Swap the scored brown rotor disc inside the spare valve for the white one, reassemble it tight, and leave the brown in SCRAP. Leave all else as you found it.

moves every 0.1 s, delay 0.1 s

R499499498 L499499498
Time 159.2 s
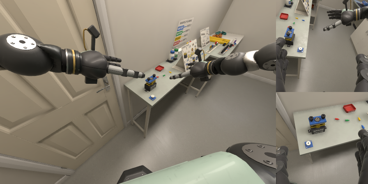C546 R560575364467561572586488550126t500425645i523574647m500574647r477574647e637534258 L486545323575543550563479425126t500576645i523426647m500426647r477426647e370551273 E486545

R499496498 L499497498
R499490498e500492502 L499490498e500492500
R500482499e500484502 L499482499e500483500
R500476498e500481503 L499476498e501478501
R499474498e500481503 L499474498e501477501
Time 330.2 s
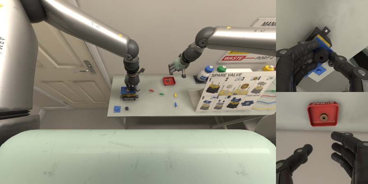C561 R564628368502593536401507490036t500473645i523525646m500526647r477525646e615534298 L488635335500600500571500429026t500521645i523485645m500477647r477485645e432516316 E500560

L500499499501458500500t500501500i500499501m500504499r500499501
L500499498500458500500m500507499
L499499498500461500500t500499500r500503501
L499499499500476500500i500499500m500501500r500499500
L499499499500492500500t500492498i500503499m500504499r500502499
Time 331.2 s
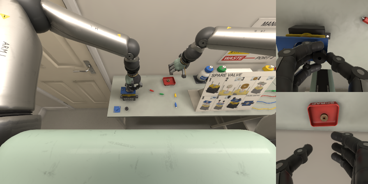C561 R564628368502593536401506490036t500473645i523525646m500526647r477525646e615534297 L489635335500600500600500493020t500515642i523495641m500477647r477494641e427523318 E500560

L496499499500548500500t500485494i500500501m500521494r500500501e508485496
L496499500500551500500t500488495i500497502m500516496r500497502
L496499500500551499500t500491497i500495502m500513497r500495502
L496499501500548499500t500495498i500494502m500511497r500494502
L497499501500530500500t500498499i500494502m500509498r500494502
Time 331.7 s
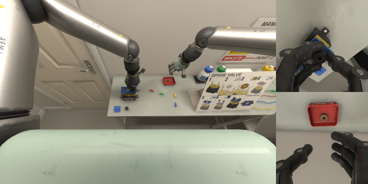C561 R564628368502593536401507490036t500473645i523525646m500526647r477525646e615534298 L488635335500600500556500417021t500516644i523494643m500478647r477493643e432517317 E500560

Lt500498499i500494502m500507498r500494502
Lm500508498
Lt500493498i500499501m500509498r500499501
Li500502500m500507498r500502500
Lt500497499i500501499m500502499r500501499
Lt500501500m500499500
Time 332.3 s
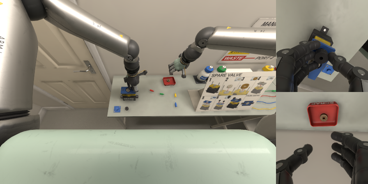C561 R564628368502593536401507490036t500473645i523525646m500526647r477525646e615534298 L488635335500600500541500409022t500519644i523489645m500479647r477488645e433515316 E500560

Li500498500m500499500r500498500
Lt500501500m500499500
Lt500501500i500497501m500498500r500497501
Lt500503500i500496500m500496500r500496500
Lt500508500i500490501m500494500r500490501
Lt500508500i500489501r500490501
Lt500505500i500491501m500498500r500492501
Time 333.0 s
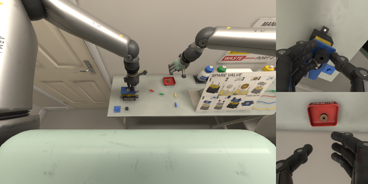C561 R564628368502593536401507490036t500473645i523525646m500526647r477525646e615534298 L488635335500600500541500409034t500525645i523481646m500474647r477481645e433515316 E500560

Li500494501m500501500r500495501
hold
L499498498500499500500t500502500i500497500m500499499r500496500
L497489496500491500500t500503500i500496500m500497500r500496500
L496481493500480500500m500497500
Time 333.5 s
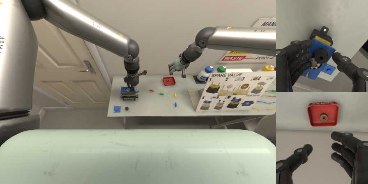C561 R564628368502593536401507490036t500473645i523525646m500526647r477525646e615534298 L488635334500600500544500410039t500529645i523473646m500473647r477473646e433515316 E500560

L494485488501467500500
L492494484501457500500
L491499482500454500500e486508502
L491500483500452500500e487507501
L492500483500452500500e487508501
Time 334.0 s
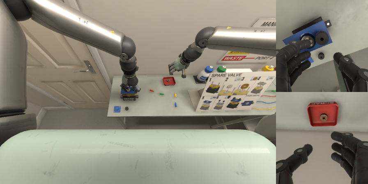C561 R564628368502593536401507490036t500473645i523525646m500526647r477525646e615534298 L485630328500600500592500461043t500531645i523471647m500471647r477471646e426515315 E500560

L492500483500452500500e487510502
L492499483500452500500e488508501
L491499483500452500500
L492500482500452500500
L491500483500452501500
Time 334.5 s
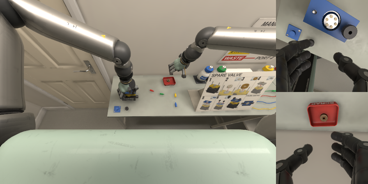C561 R564628368502593536401507490036t500473645i523525646m500526647r477525646e615534298 L481630319500600500587500549043t500531645i523471647m500471647r477471646e418519315 E500560

L492502483500452501500
L492506483500452500500e493509501
L492513483500453500500
L492523484500456500500
L495535490500472500500
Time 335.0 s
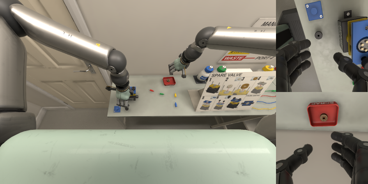C561 R564628368502593536401507490036t500473645i523525646m500526647r477525646e615534298 L477634310500600500516500599043t500531645i523471647m500471647r477471646e414525316 E500560

L498544495500488500500
L499542498
L499531499e506523504
L499517499e504510502
L499505498
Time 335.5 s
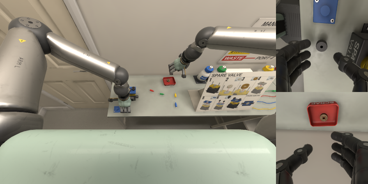C561 R564628368502593536401507489036t500473645i523525646m500526647r477525646e615534297 L476654308500600499498501600043t500531645i523471647m500471647r477471646e416541319 E500560

hold
hold
L498506499t500499500i500502500m500502500r500501500
L497513499t500497500i500501500
L498514499t500491498i500505499m500505499r500505499
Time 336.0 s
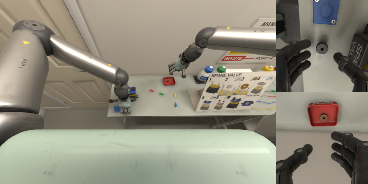C561 R564628368502593536401507490036t500473645i523525646m500526647r477525646e615534298 L476657308500600500498500600042t500531645i523471647m500471647r477471646e417543320 E500560

L499511499t500498500i500502500m500502500r500503500
L499509499t500497500i500504500m500505500r500504500
L499508498t500497501i500504500m500504500r500504500
L499505498i500504500m500505500r500504500
Lt500496500i500504500m500504500r500504500
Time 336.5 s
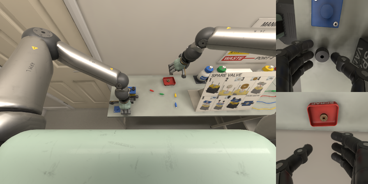C561 R564628368502593536401507490036t500473645i523525646m500526647r477525646e615534298 L475663308500600500498500600031t500525645i523476646m500477646r477477646e417548320 E500560

Li500501500m500501500r500501500
Lt500491497i500505499m500505499r500504499
Lt500498500i500502500m500501500r500501500
Lt500495499i500502500m500503499r500502500
Lt500489497i500505499m500508498r500505499
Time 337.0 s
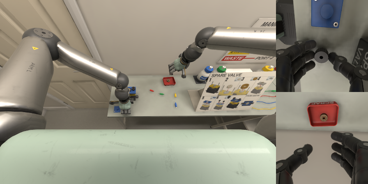C561 R564628368502593536401507490036t500473645i523525646m500526647r477525646e615534298 L475663308500600500498500600024t500521644i523481646m500479647r477480646e417548320 E500560

Lt500484494i500507498m500511497r500508498
L499499499t500490496i500504498m500509497r500505498
L499496499t500494498i500502500m500510498r500502500
L499491499t500498500i500499501m500509498r500499501
L499485499t500500501i500498502m500508498r500498502
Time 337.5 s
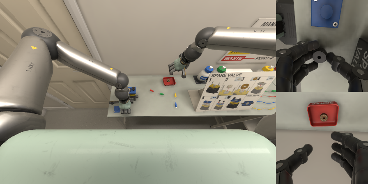C561 R564628368502593536401507490036t500473645i523525646m500526647r477525646e615534298 L475662308500600500498500600022t500516643i523486645m500477647r477486645e417548320 E500560

L499478498t500501501i500497501r500497501
L499469499m500506498
L500461499t500500499
L500455499t500500499i500498501r500498501e495465493
L499453501m500504499
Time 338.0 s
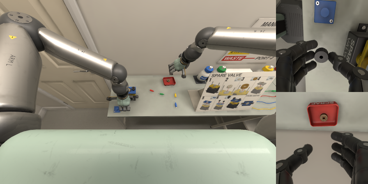C561 R564628368502593536401507490036t500473645i523525646m500526647r477525646e615534298 L476646308500600500498500600023t500520645i523483646m500479647r477483646e414538319 E500560

L496456511t500499500
L494464523i500499500r500499500
L491478536
L489491543
L490498542e497499499
